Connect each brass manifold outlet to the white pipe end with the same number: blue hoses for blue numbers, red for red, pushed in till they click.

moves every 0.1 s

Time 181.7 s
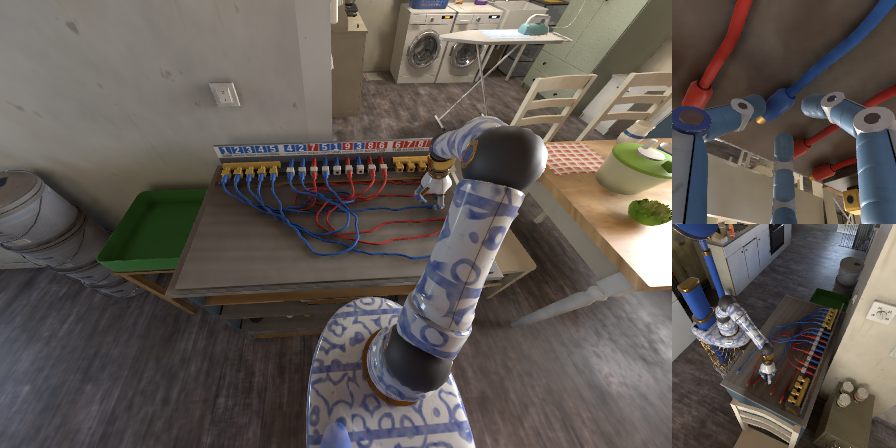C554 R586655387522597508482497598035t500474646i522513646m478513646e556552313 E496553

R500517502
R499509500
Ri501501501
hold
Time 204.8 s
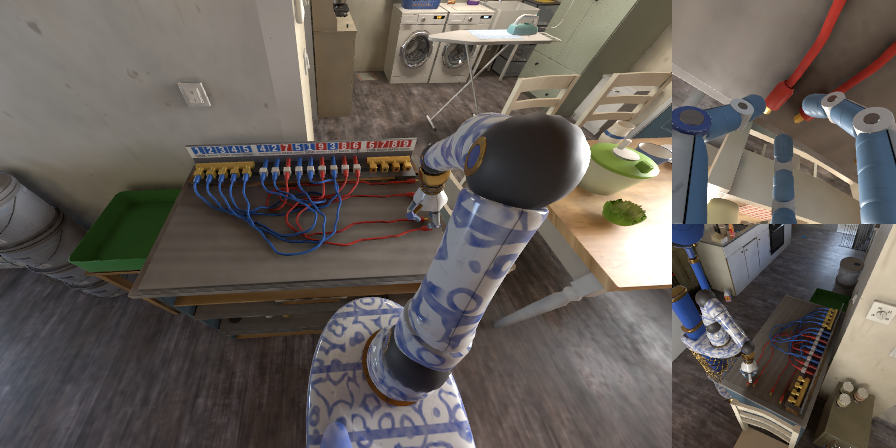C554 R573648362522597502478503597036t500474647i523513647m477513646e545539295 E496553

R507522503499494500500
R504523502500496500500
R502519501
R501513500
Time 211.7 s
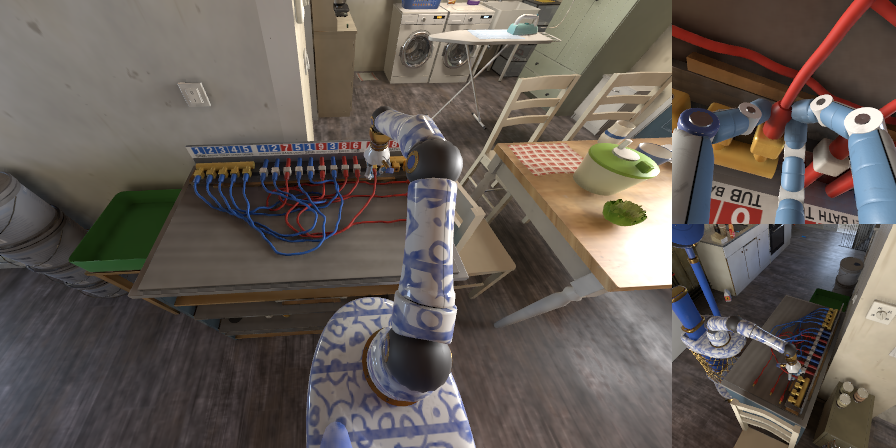C554 R535650424503598521401500512015t500480646i515506643m504509639e543569332 E496553

Rt500499500
R500501500t500500499
hold
Rt500501499m499500500
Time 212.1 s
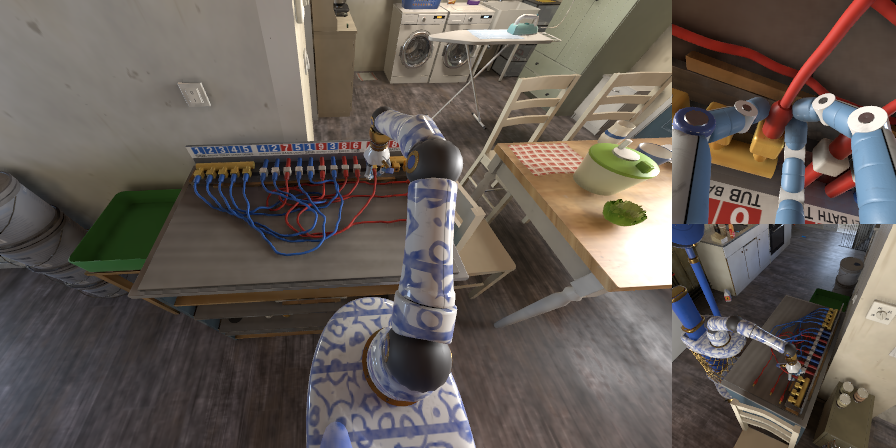C554 R535650424503598521401500512017t500478645i517507643m504510639e543569332 E496553

R501498500t500500499m498500500
R503486497
R508473494i499500499
R524465488
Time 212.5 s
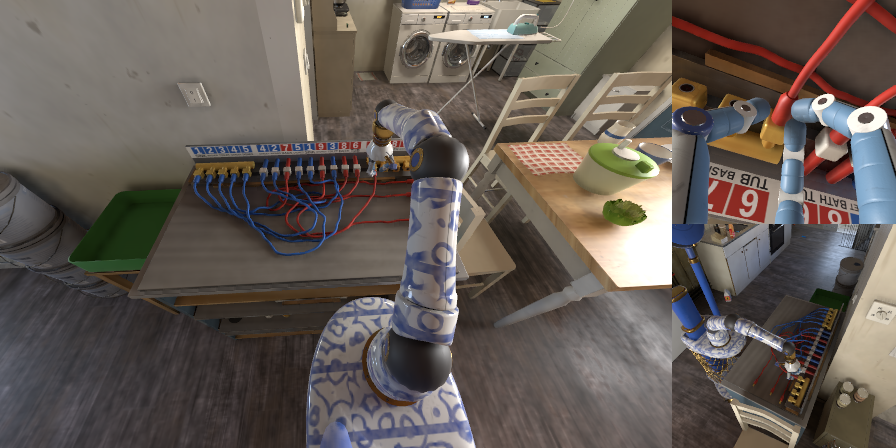C554 R538643422503598521401500511017t500478645i516506642m502510639e544566330 E496553

R538467486500502500500t500497501i504504502m486504504
R537478490500515501500t500497502i505505504m481504506
R526490496500528502500t500497502m481503506
R519499501501536502500t500498501i503503502m487501504
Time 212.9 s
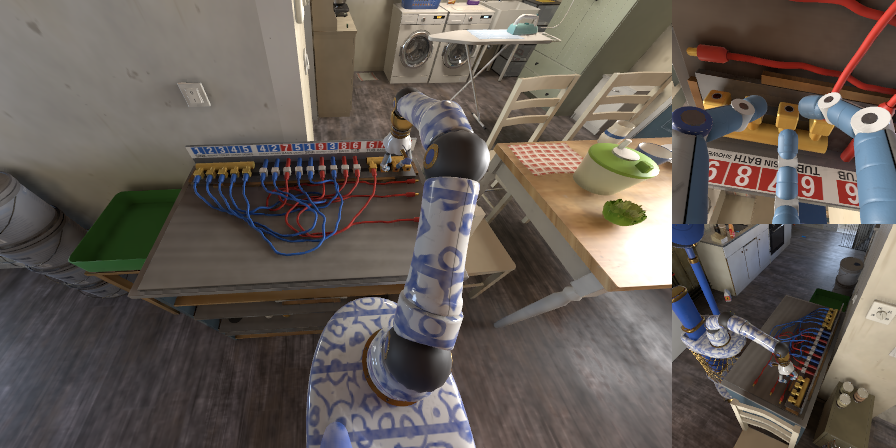C554 R551635419507598521407498537030t500475647i521511646m484513645e548561325 E496553

R519500502502538501500i502502501
R519502502502538501500m496500501
R518503503502538501500
R517504503502538501500
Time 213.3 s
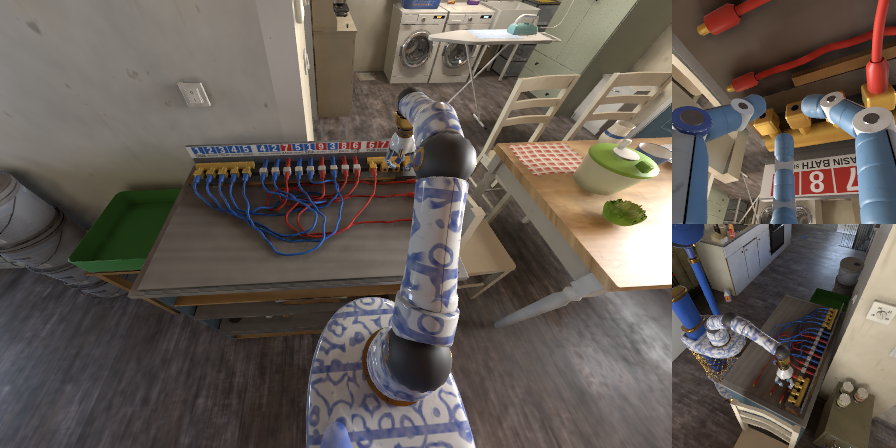C554 R559636419516597517441496580035t500474647i522512646m479513646e545563328 E496553

R516505502502537501500
R519511502502532500500
R523516502502525499500
R523520501501514499500
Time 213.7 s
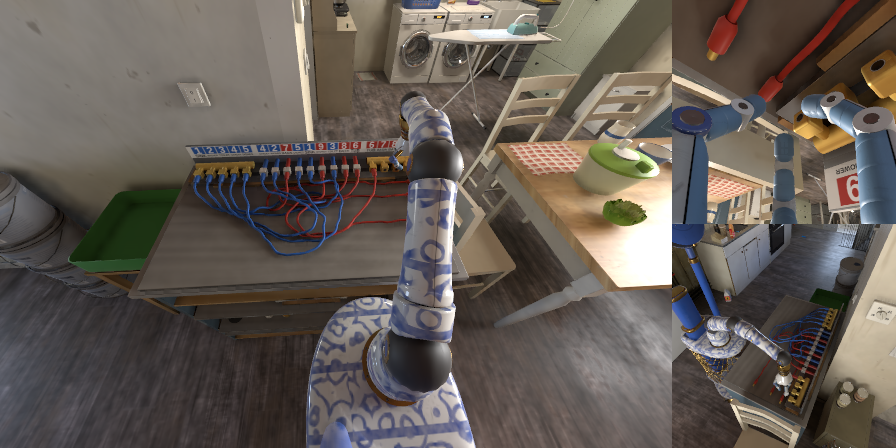C554 R568641420522597511479493597035t500474647i522512646m478513646e544569332 E496553

R520521500501505500500e512509504
R512514499
R505505500
hold
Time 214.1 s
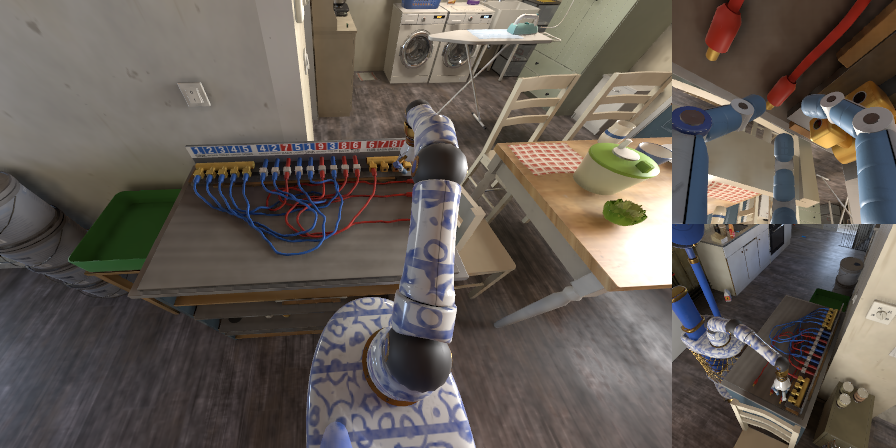C554 R572646420522597512480493598035t500474647i522512646m478513646e547572333 E496553

hold
R502508503500497500500
R503516505500494500500
R503522505500494500500
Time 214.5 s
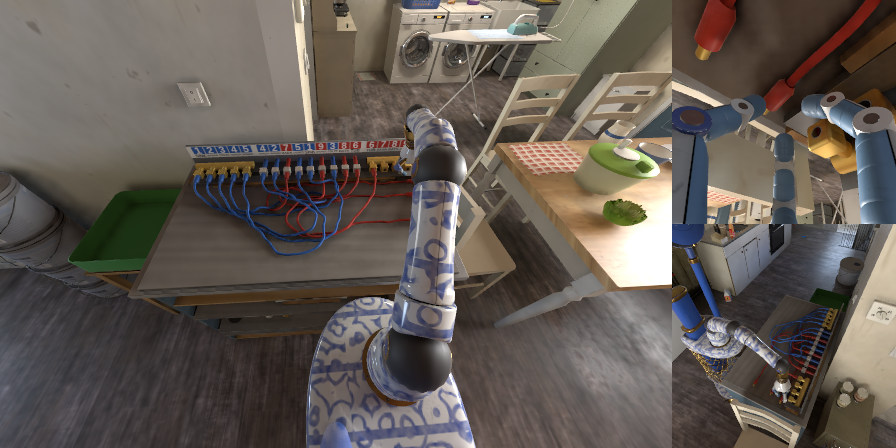C554 R573651421521597513475493597035t500474647i522512646m478513646e548574334 E496553

R502522503500496500500
R501518501
R501513500
R500506500
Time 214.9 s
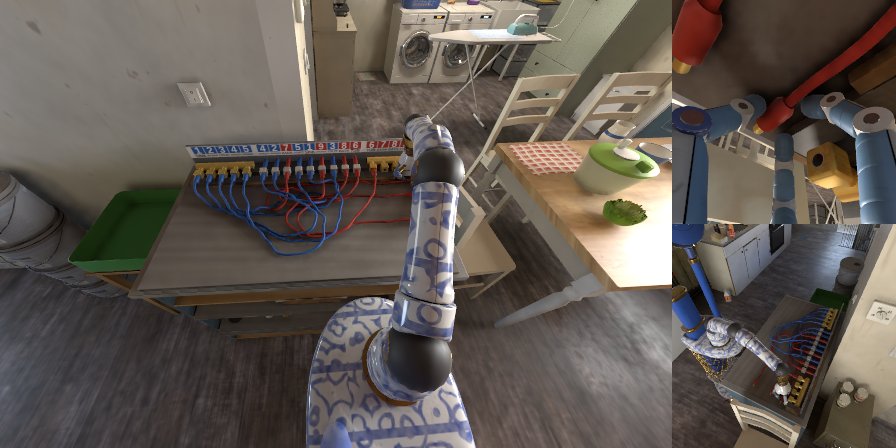C554 R573657422521597513473493596034t500474647i521512646m478513646e549576336 E496553

Ri501501501
R501503500
Ri503501502
hold
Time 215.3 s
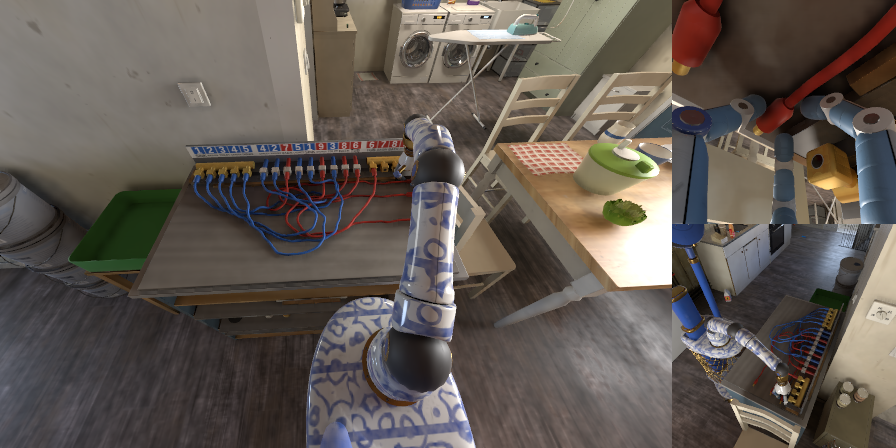C554 R573657422520597514473492596034t500474647i521512645m478513646e549576336 E496553

Rt500502500i501500502m501499500
R501504500t500505500i498499501m504498500
Rt500504500i498498501
Rt500515494i483490492m518490491
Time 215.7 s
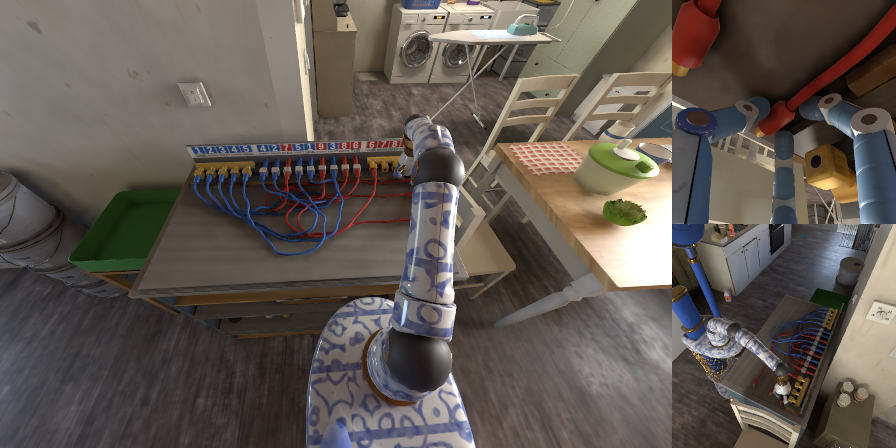C554 R573657422520597514473492596027t500479646i519511646m482511646e549576336 E496553

Rt500530482i465479474m535479473
R502504499t500534476i460477464m539477463
Rt500528483i470480475m526481477
Rt500523488i481483485m515483487
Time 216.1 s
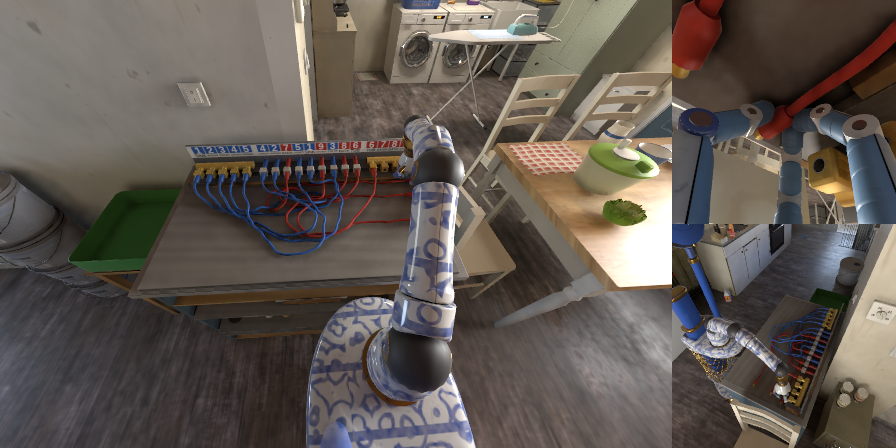C554 R573658422521597513473493596012t500483644i508511642m497510640e549576336 E496553

Rt500521489i482483486m513484488
Rt500532478i470477470m525477472
R501503500t500538471i465474459m530474462
Rt500539470i464473458m531474460
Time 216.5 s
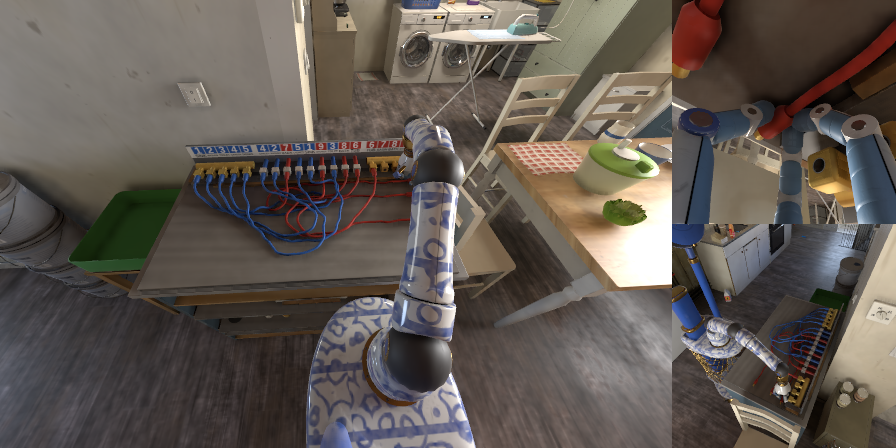C554 R573658422521597513473493596011t500483644i508510642m498510640e549577336 E496553

hold
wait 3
R501491497
R500477492
R495461484
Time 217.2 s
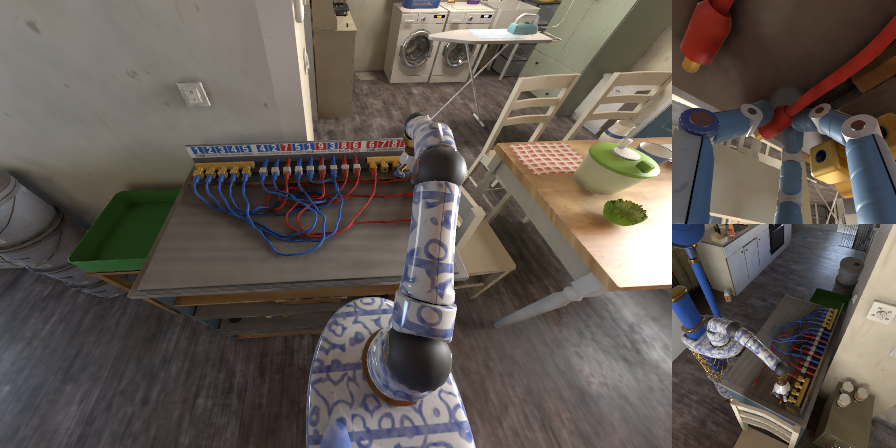C554 R573654420521597513473493596011t500483644i508510642m498510640e548573334 E496553

R490455478500497500500t500535475i468476466m527475468
R488466480499485499500t500531480i472478473m523478475
R489481484498473499500t500534476i469476467m526476469
R488491486497466498500t500537472i466474461m529475463
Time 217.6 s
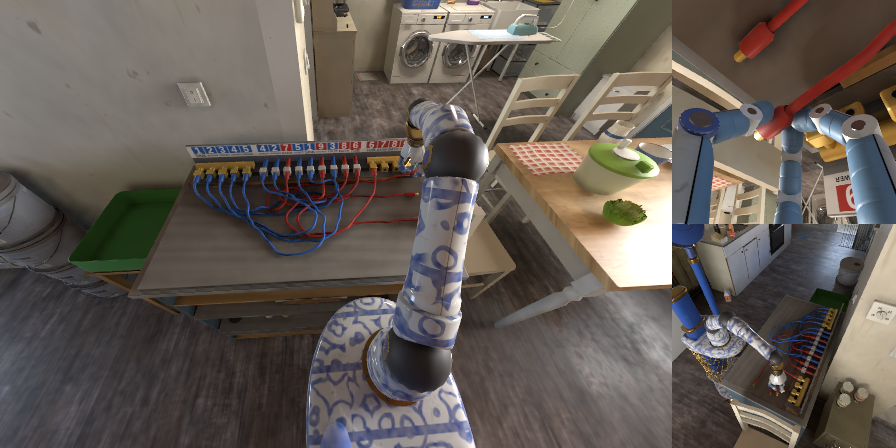C554 R569640413519597517454494589011t500483644i508510642m497510641e547560324 E496553

R486494485497464498500t500539470i464474458m530474460
R483495484498464498500
R482496484498465498500
R481497484498465498500
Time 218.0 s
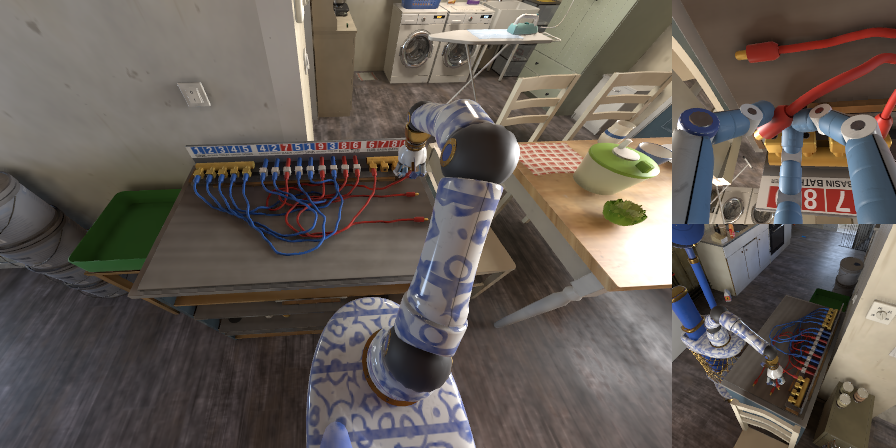C554 R563638407513597522420497560011t500483644i507510642m497510640e550552315 E496553

R482499485499464498500
R484500487499464497500
R485501489500465497500
R483504492500468498500
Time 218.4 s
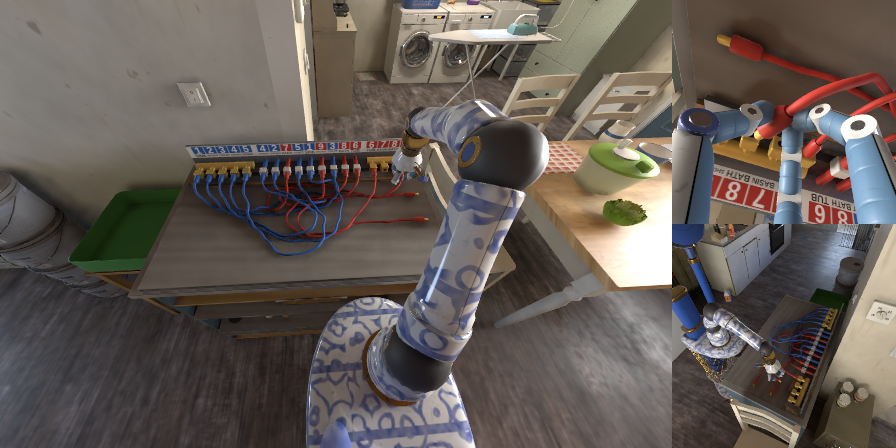C554 R555638401504597526400502507011t500483644i507510642m497510640e553548309 E496553

R483509496500473499500
R486521513500483499500t500537472i466474462m529474463
R491530530t500533477i470477470m525477471
R495527535t500531480i472478474m523478475
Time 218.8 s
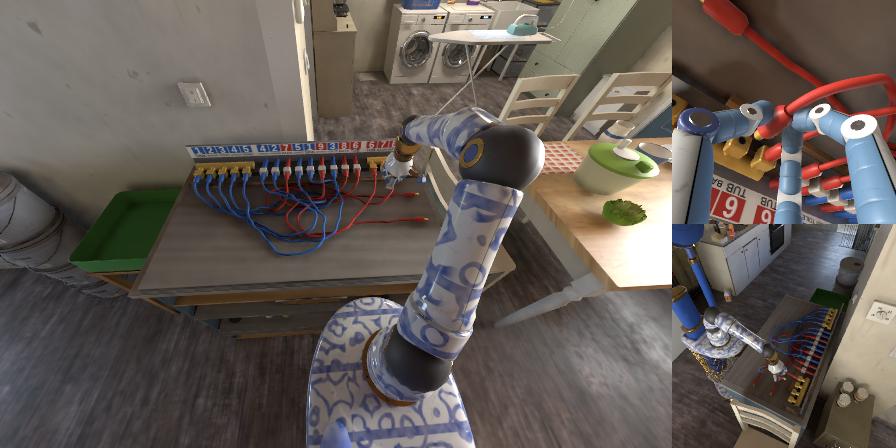C554 R549646406499597526402504480011t500483644i508510642m497510640e555553315 E496553

R498517527t500534476i469476468m526476469
R500507514t500538472i466474461m529475463
R500503506t500539470i465474458m531474460
R500500501t500535474i468475465m527476467
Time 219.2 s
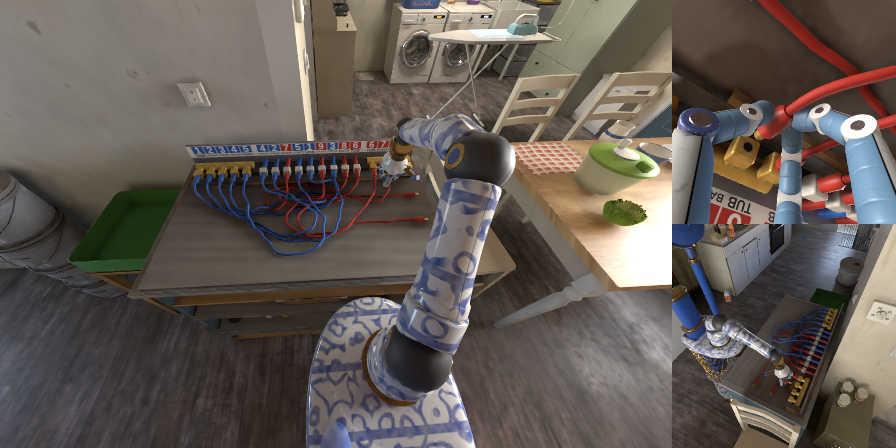C554 R548651413499597526402504481011t500483644i508510642m498510640e555560322 E496553

Rt500531480i472478473m523478475
Rt500529482i474479476m521479478
hold
R500499504
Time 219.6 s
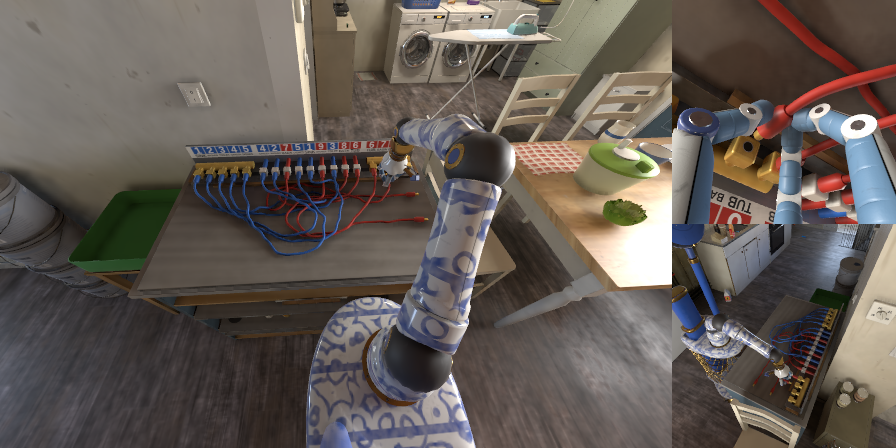C554 R548651413499597526402504481011t500482645i508510642m497510641e555560322 E496553

R498499511499500500500
R497499515
R498499515
R499499513500501500500
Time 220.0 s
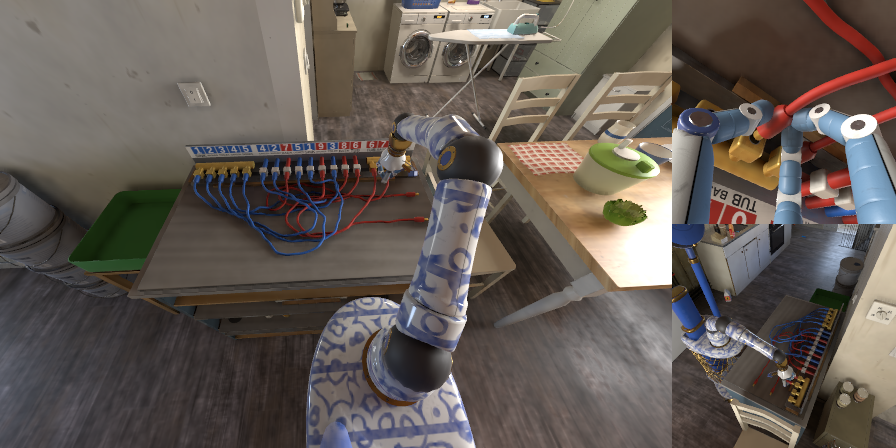C554 R548650418499597525402503481011t500482645i508510642m497510641e554564326 E496553

R499500512
R499500511500502500500
R498499511501504500500t500534477i470477470m525477472
R498500511501505500500t500537473i467475464m528476466
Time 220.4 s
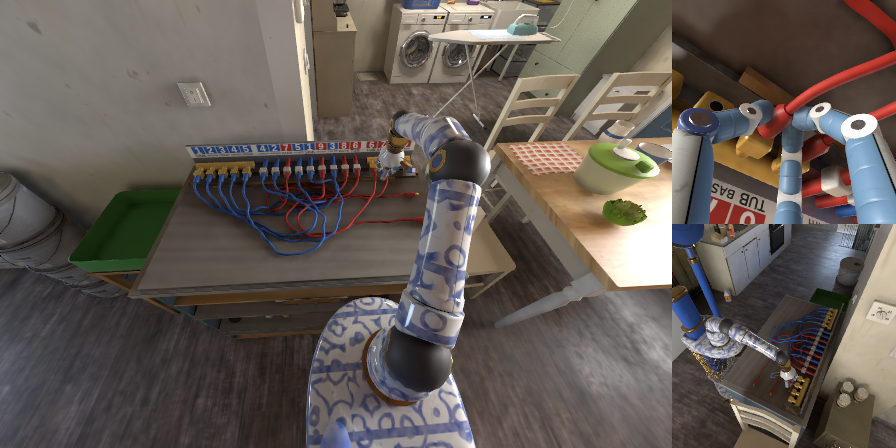C554 R547650423499597524401503484011t500482645i509510642m498510640e553567329 E496553

R497499512501505500500t500540469i463474457m529474460
R498500513501504500500t500539469m529474460
R498500509
hold
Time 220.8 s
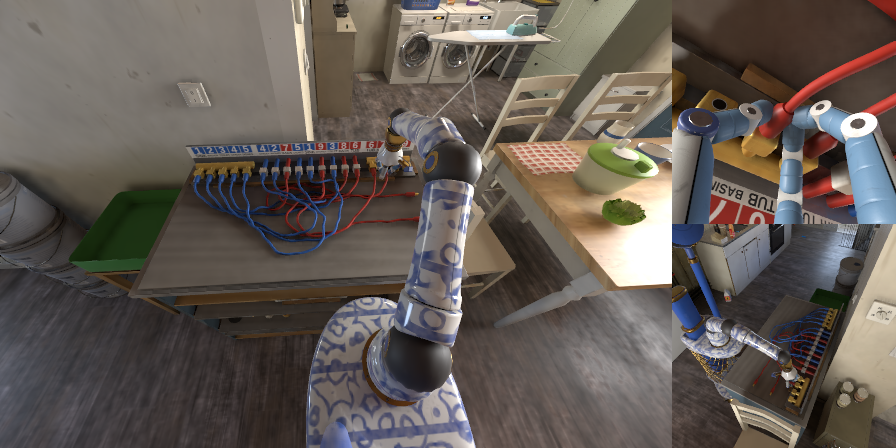C554 R547650425501597524401503490011t500482645i510509642m500509640e551569332 E496553

hold
R499500503501500500500t500523487i477485482m517485483
R501500500500500500500t500501500i499500500m501500500
R501500499t500499500i500500501m499500500
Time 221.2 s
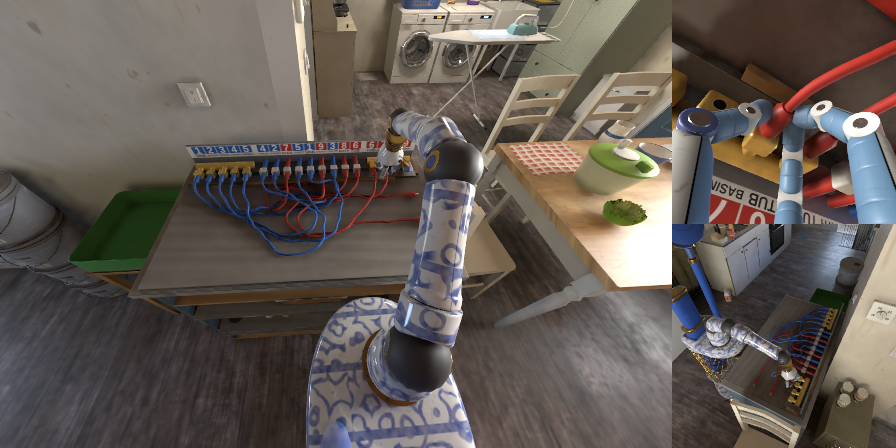C554 R547650424501597524401503490014t500481645i511510643m499510641e551569330 E496553

Rt500499500i500499500m499501500
Ri499499499
hold
R500498499t500500499i500499499m499500500
R501488496
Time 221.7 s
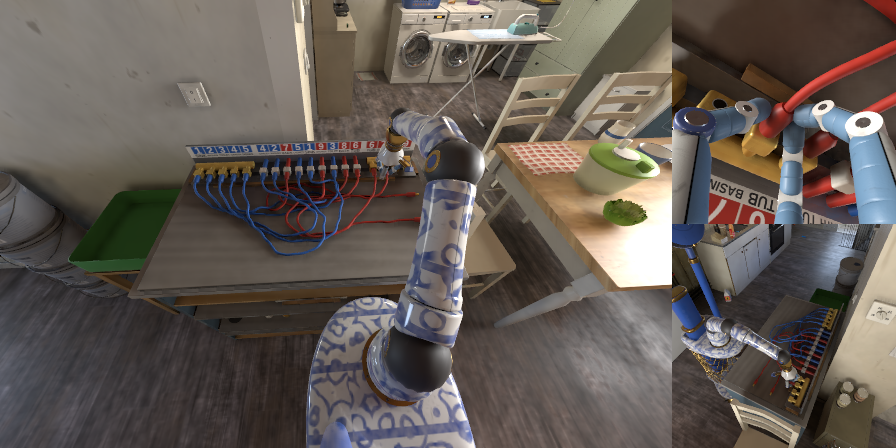C554 R547649423501597524401503490016t500479645i512510643m498511641e551568330 E496553

R504475491t500500499
R512466478t500499500i501500500m495501501
R519466468500502500500t500496501i506502502m487502504
R519476471500513501500t500496502i508503503m485502505
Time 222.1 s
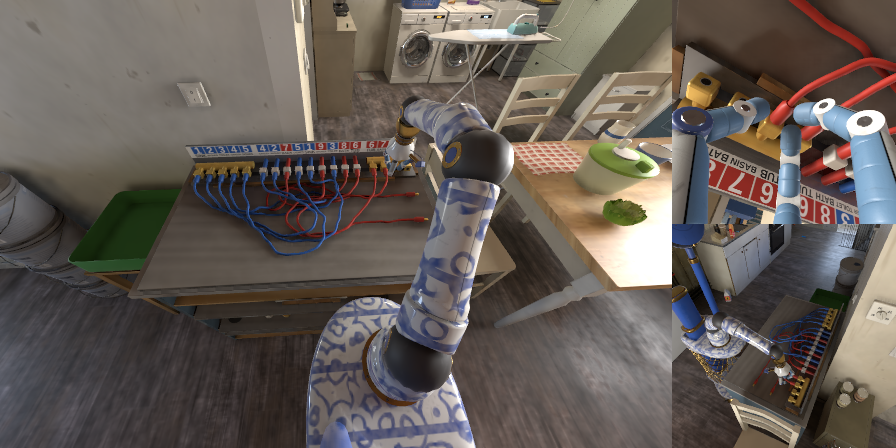C554 R553637414502597525400504493022t500477645i515511644m490512643e553558321 E496553

R513489481500526502500i508503503m487502504
R509498489499534503500t500498501m491501502
R508500492500536503500i503501501
R508500493501536503500m497500501
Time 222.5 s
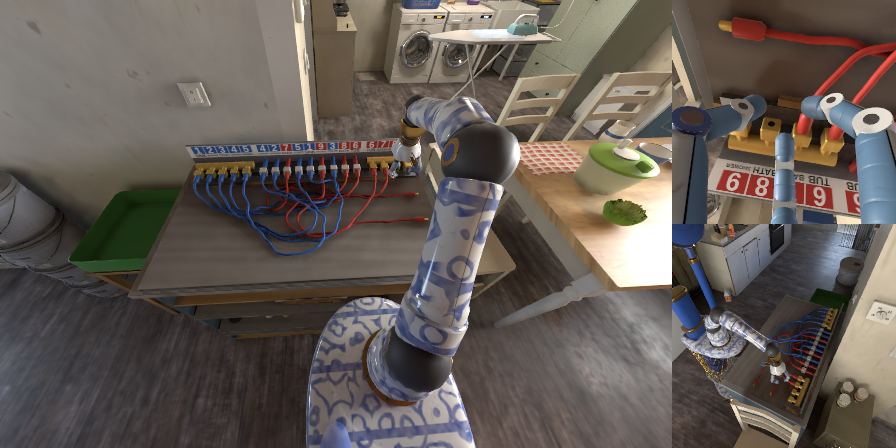C554 R557636409509597522408499540034t500475646i521513646m479513646e550553317 E496553

R508501494501537502500
R508502494501537502500
R507503494501537502500
R507503494502536502500
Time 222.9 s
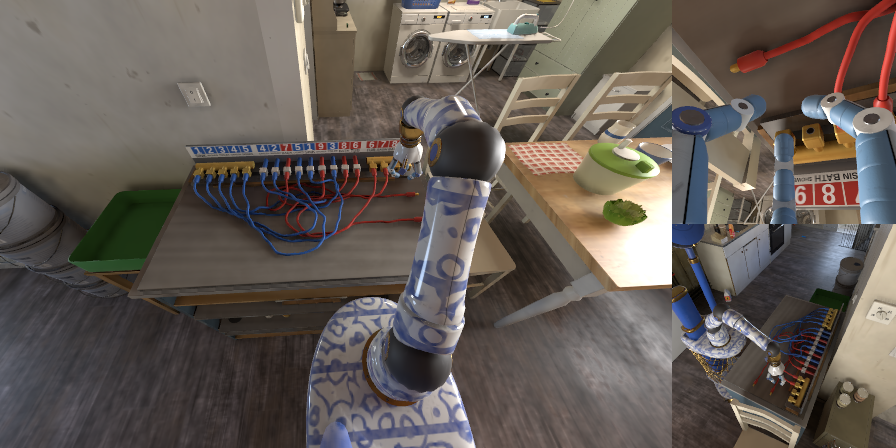C554 R560636406517597517441496581035t500474646i522513646m478513647e545553317 E496553

R507505494502536501500i501500500
R509510493502532501500e496502504
R511515491502525501500
R513520489501514500500
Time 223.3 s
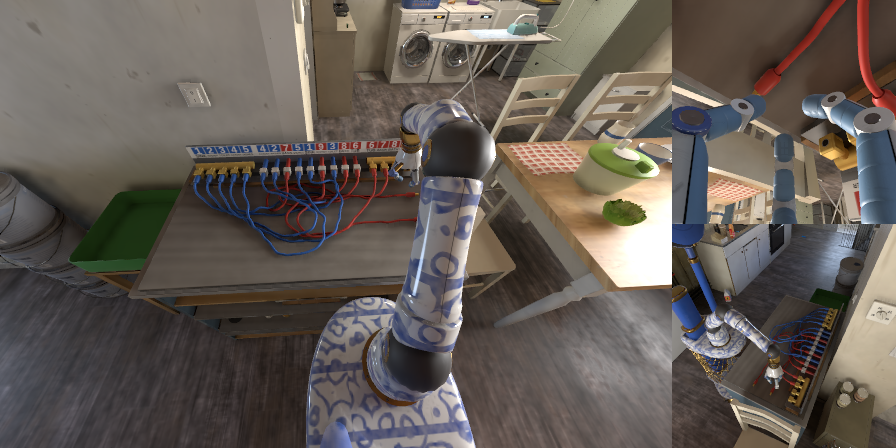C554 R565642403521597512479493597036t500474646i522513646m478513647e543554319 E496553

R510521489500505500500
R506514493
hold
hold
R499500500
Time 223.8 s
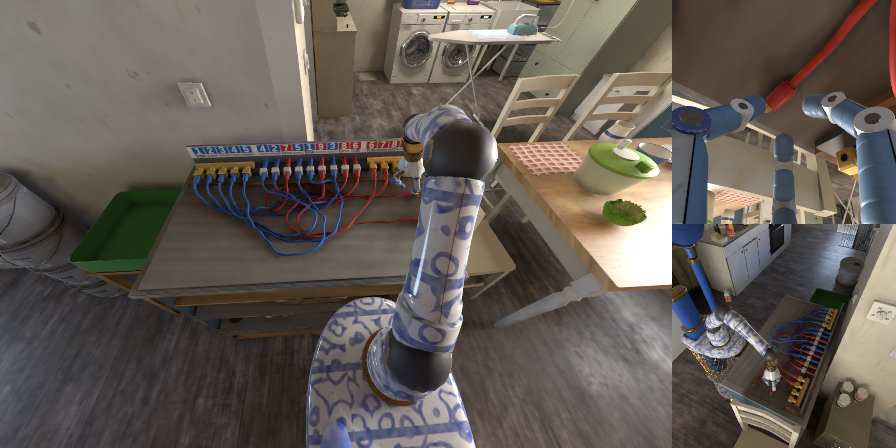C554 R567646400522597511480493598036t500474646i522513646m478513647e544554319 E496553

hold
hold
R504507504
R507516507
R507522507
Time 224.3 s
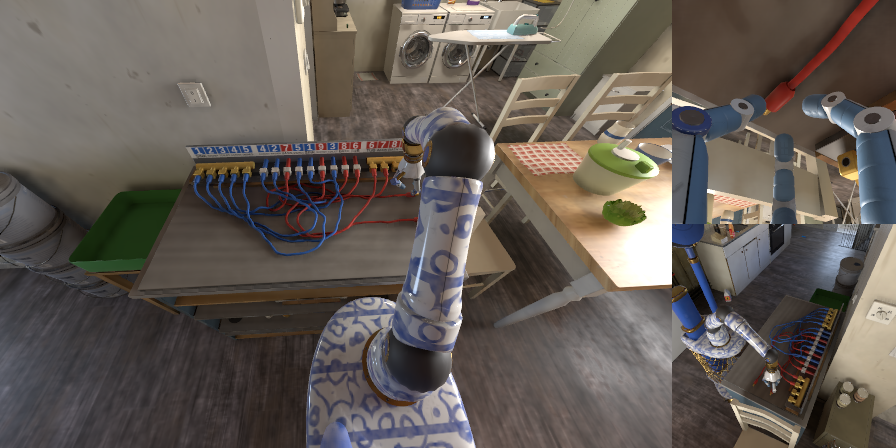C554 R568650402522597511480493598036t500474646i522513646m478513647e544556321 E496553

R505522505
R502518502
R501514501
R500507500
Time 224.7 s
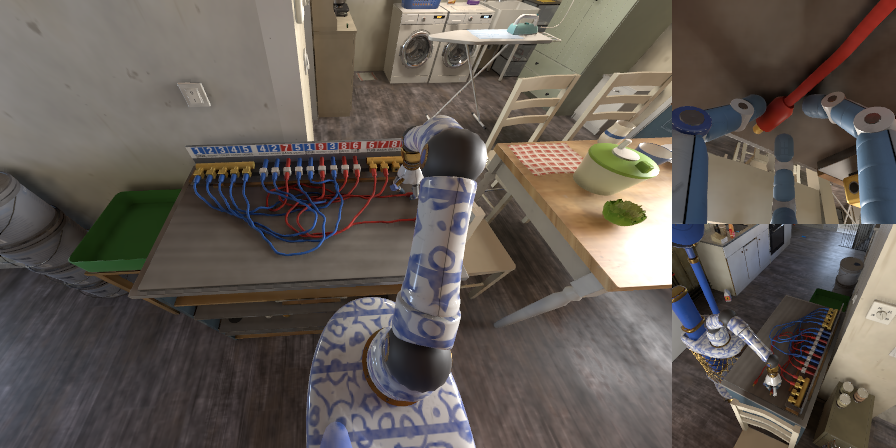C554 R569657403522597511480493598035t500474646i522513646m478513647e545559324 E496553

hold
Ri502500502
hold
Rt500502500i501500502m502498500
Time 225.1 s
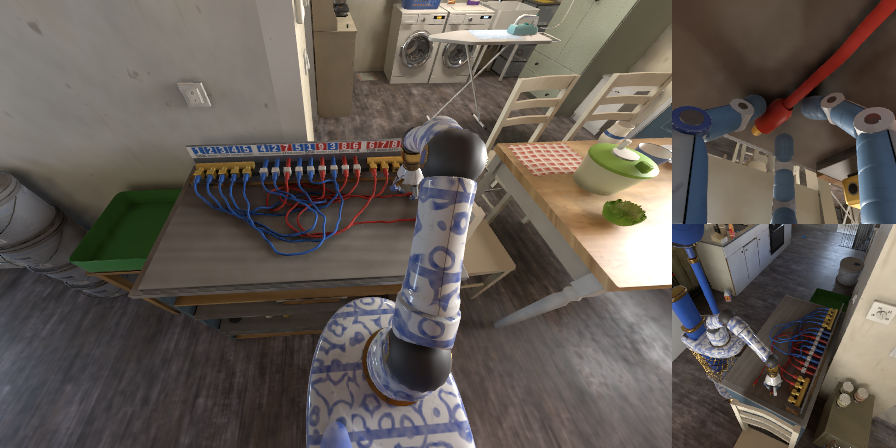C554 R569657403521597512480493598035t500474646i521513645m478513647e545559324 E496553

Rt500505500i498498501m504498500
R501504499t500504500m504498500
Ri498498501
Rt500516493i482489491m520488489
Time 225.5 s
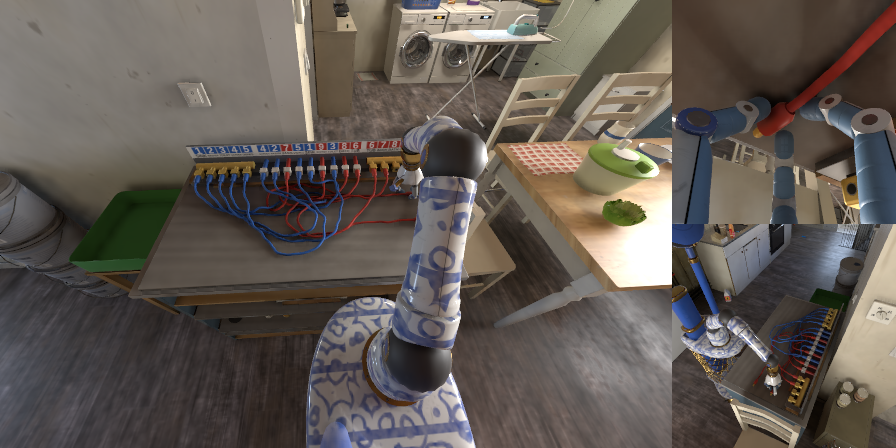C554 R569657403521597512480492598028t500479646i519512645m481511647e545559324 E496553

R503504500t500529482i466479475m535479472
R502504500t500531480i465479470m536479468
Rt500525486i475483481m523482481
Rt500519491i485487490m511485490
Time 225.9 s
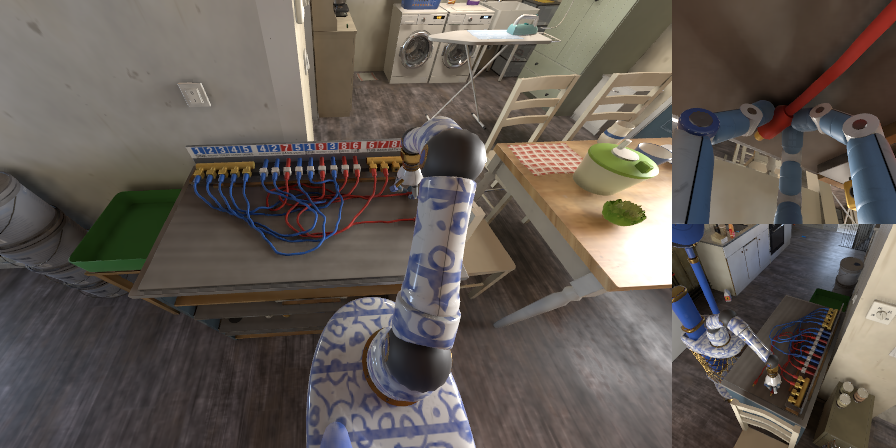C554 R569658403521597511480493598011t500483644i508510641m497510640e545560325 E496553

Rt500519490i485486489
Rt500531480i472479473m524478474
R501503500t500538470i465475459m531474460
Rt500539470
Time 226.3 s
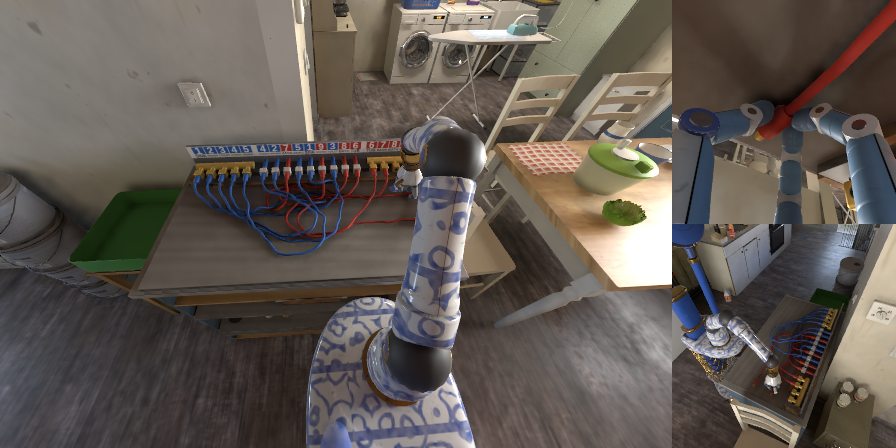C554 R569658403522597511480493598011t500483644i508510642m498510641e545560325 E496553

Rt500539469i465475459m531473459
R501503501
hold
hold
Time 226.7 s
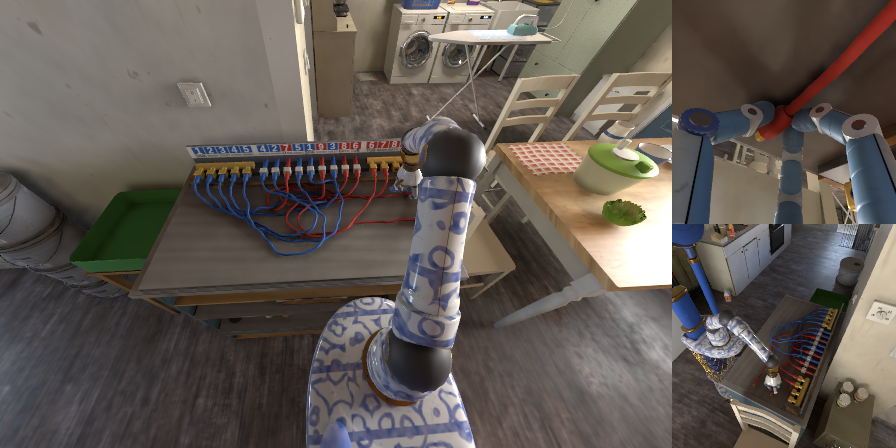C554 R569658403522597511480493598011t500483644i508510641m498510641e545560325 E496553

R501490501
R501477500501499500500
R501461498501497500500t500537472i466475462m529473462
R502456495500493500500t500533478i470477470m525476470
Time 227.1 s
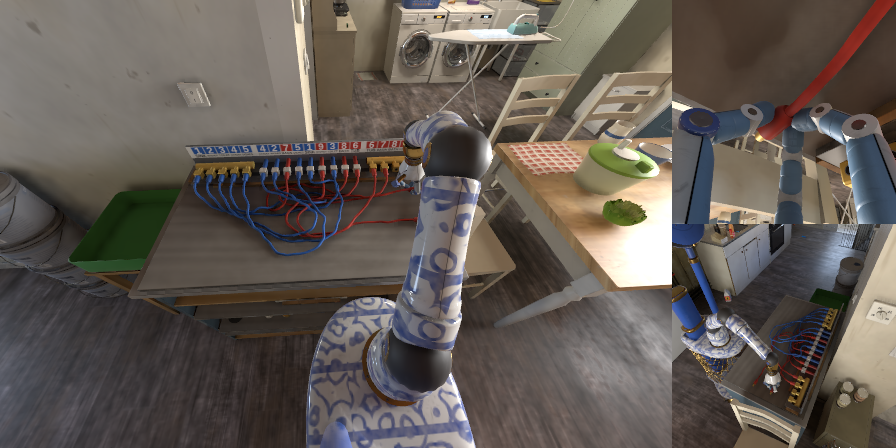C554 R569650403521597512478493597011t500483644i508510641m498510641e545556321 E496553

R503467495498482499500t500532478i470478471m524476471
R503482496498471499500t500536474i467476465m528475465
R503491497498466499500t500539470i465475459m531473459
R503494496498465499500
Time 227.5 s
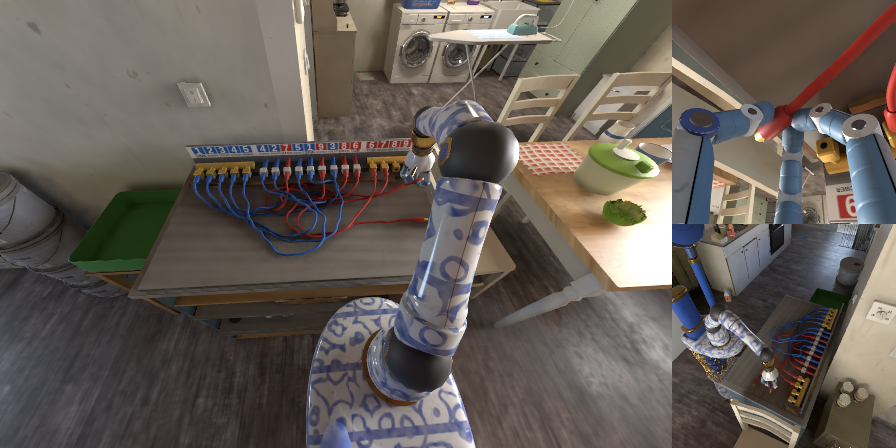C554 R570640401517597517446495584011t500483644i508510641m498510641e549551315 E496553

R504495496498465498500
R504496496498464498500
R503497496498464498500
R503498496498465498500
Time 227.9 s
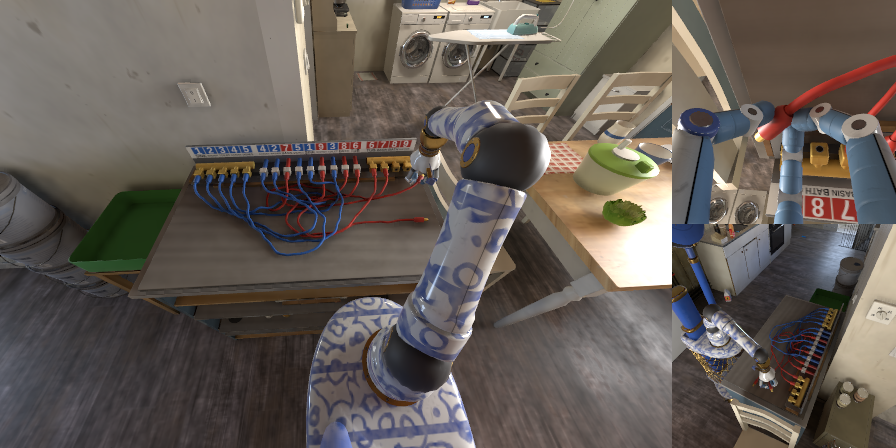C554 R571638400510597521412499547011t500483644i508510641m498510641e555550310 E496553

R503499497499465498500
R503501499499465498500
R503504503500467498500
R503510508500471498500
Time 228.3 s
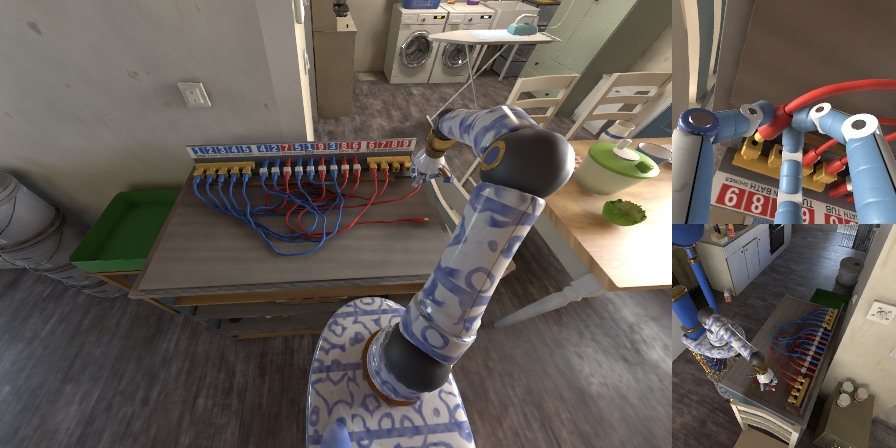C554 R572639400502597523400502499011t500483644i508510641m498510641e561551309 E496553

R501521522500482499500
R499530534
R498527535500499500500
R498517527
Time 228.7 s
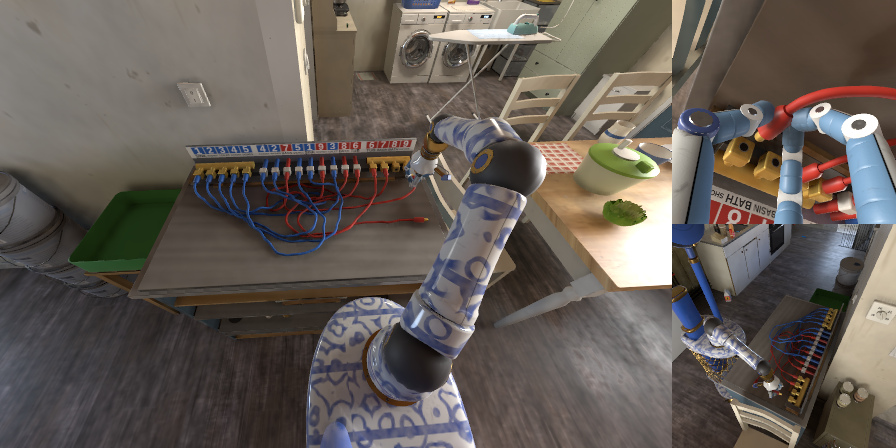C554 R572649411498597523401502483011t500483644i508510641m498510641e565562319 E496553

R499507514
hold
R500500500
hold
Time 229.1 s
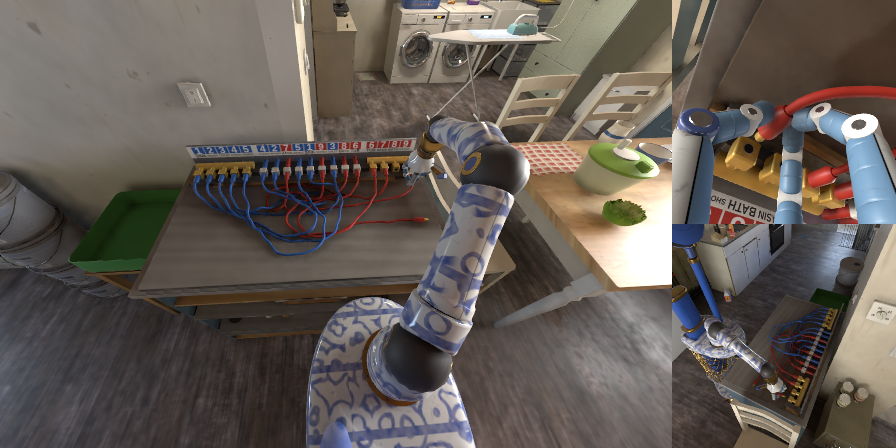C554 R572651415499597523401503483011t500483644i508510641m498510641e565566323 E496553

R500500502
R499499507
R498498513
R498499516
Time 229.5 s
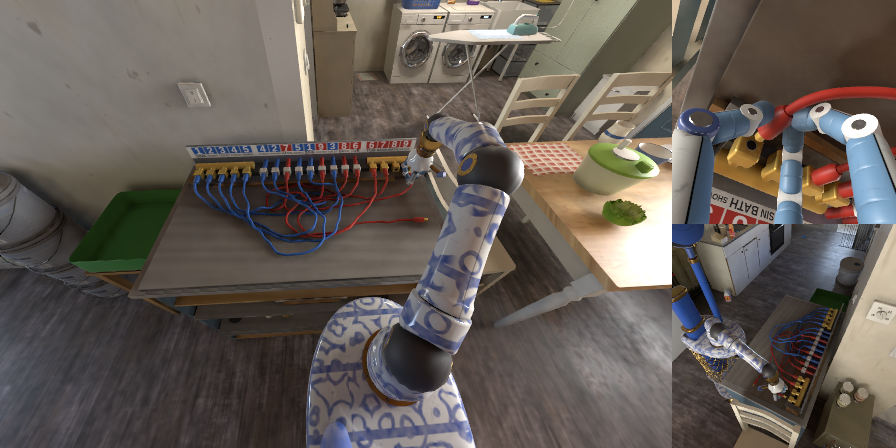C554 R571650417499597523401503484011t500483644i508510641m498510641e564568325 E496553

R499500515
R499499513500501500500
R499499510500502500500
R498499510501503500500
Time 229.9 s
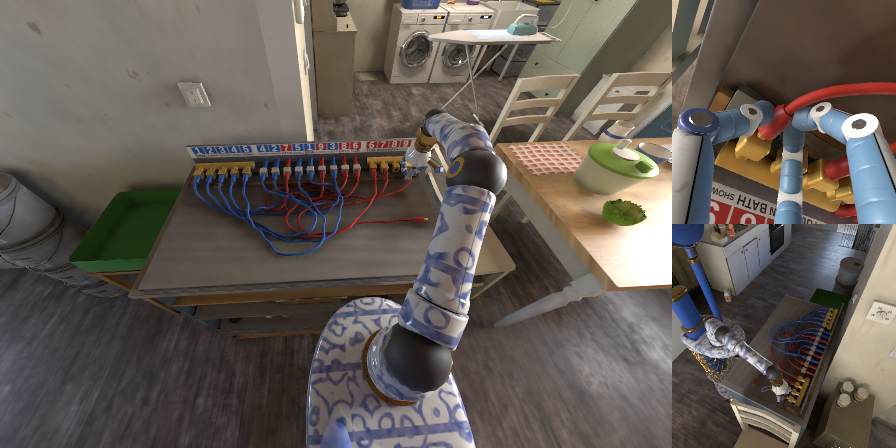C554 R571650422499597522401502485011t500483644i509510642m499510640e563573329 E496553

R497500512501505500500
R497500512501506500500
R497499513501505500500
R497500512501503500500
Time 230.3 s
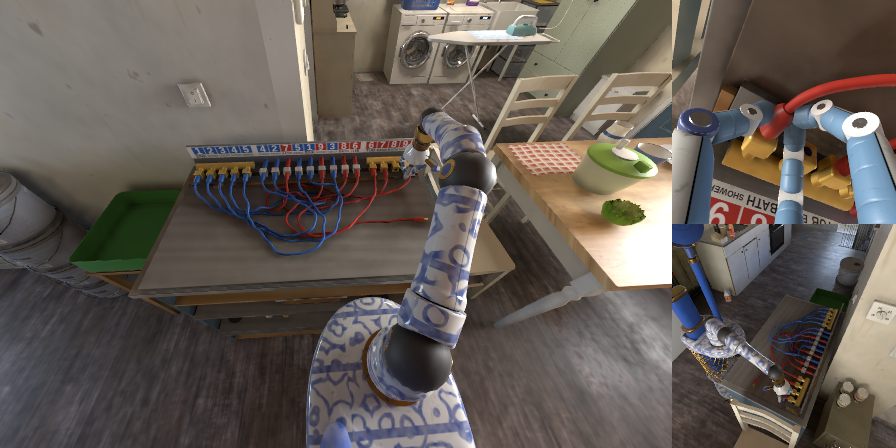C554 R570650426501597522400502493011t500483644i510509642m501510640e561576332 E496553

hold
hold
R499500503501500500500t500535475i465478466m525476466
R500500499500500500500t500516492i483489489m512488489
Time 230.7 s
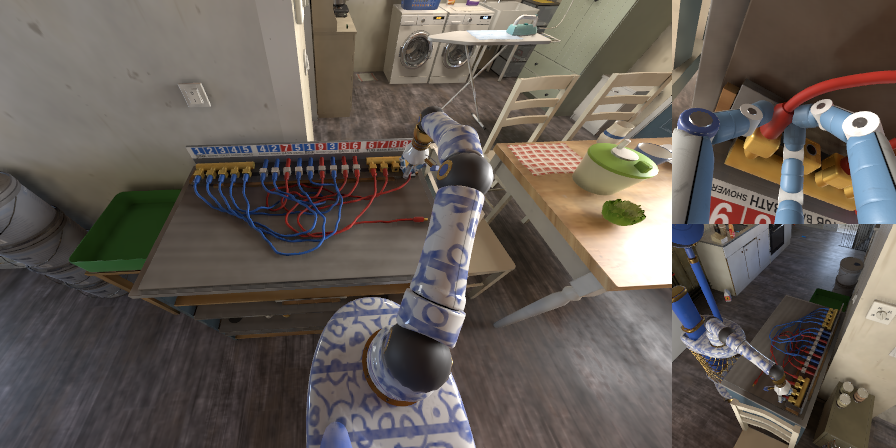C554 R571650426501598522400503494011t500483644i511509642m501510640e560576332 E496553

R500500499t500499500i499500500m501500500
Rt500499500i501500500m500501500
Rm499501500
R500501500t500501499i498499499m500500499
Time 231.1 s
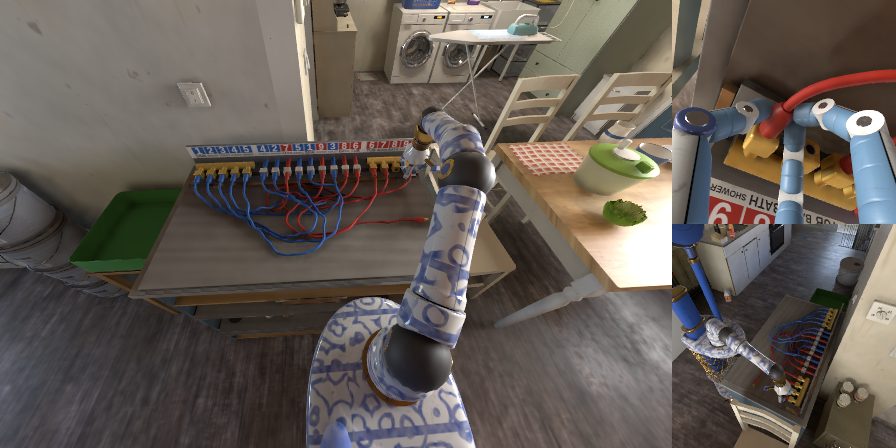C554 R571650425501598522400503494016t500480645i513510643m499511641e561575331 E496553

R500498499t500500499i499499499m499500499
R500488495
R500477488
R500470473i501500501m496501502
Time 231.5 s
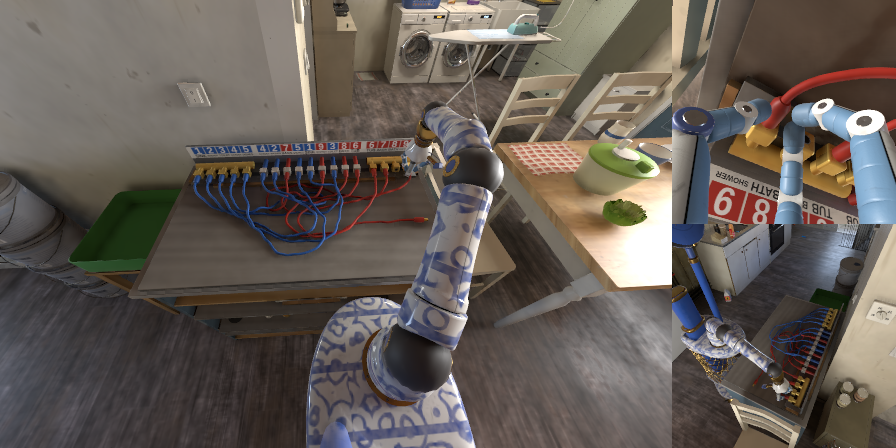C554 R571644421501597522400503494015t500480644i513509642m498511640e561571329 E496553

R499469460500501500500t500496502i506503503m487505505
R499476451499504500500i508503503m483502505
R498485451499509501500t500496502i507503503m485501504
R497493462499519501500i505502502m490500502
